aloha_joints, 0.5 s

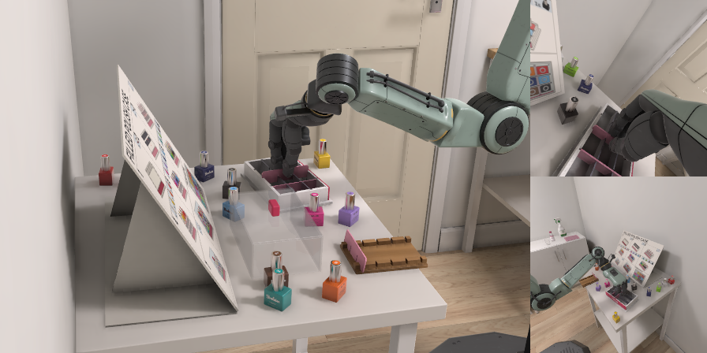R joints -4 11 104 -43 -103 68, 566 -109 53, 3 -9 -100, 18 -98 9, 0, tips 19 46 149, 31 64 150, 8 64 151, -14 52 67. Torso joints 638. Base. Camera 916 1152 632, -22 -88 -42, -97 23 2
[-0.064, 0.190, 1.816, -0.756, -1.805, 1.193, 0.00, 0.019, 0.046, 0.149, 0.031, 0.064, 0.150, 0.008, 0.064, 0.151, -0.014, 0.052, 0.067, 0.638, 0.000, 0.000, 0.000]

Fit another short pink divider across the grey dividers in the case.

[-0.064, 0.190, 1.816, -0.756, -1.805, 1.193, 0.06, 0.019, 0.041, 0.149, 0.031, 0.069, 0.150, 0.008, 0.069, 0.151, -0.014, 0.052, 0.067, 0.638, 0.000, 0.000, 0.000]
